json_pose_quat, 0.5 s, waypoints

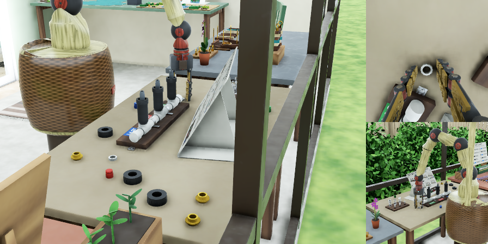R 501 -33 21, 0 0 -100, 97 24 0, 43. Base. Camera 651 -1793 633, -8 92 -38, 100 8 -1
{"arm": {"position": [0.501, -0.033, 0.021], "rotation": [0.002, -0.615, -0.789, 0.000], "gripper": 0.043}, "base": [0.000, 0.000, 0.000]}

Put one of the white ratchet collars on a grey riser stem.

{"arm": {"position": [0.500, -0.033, 0.021], "rotation": [0.001, -0.615, -0.789, -0.001], "gripper": 0.016}}
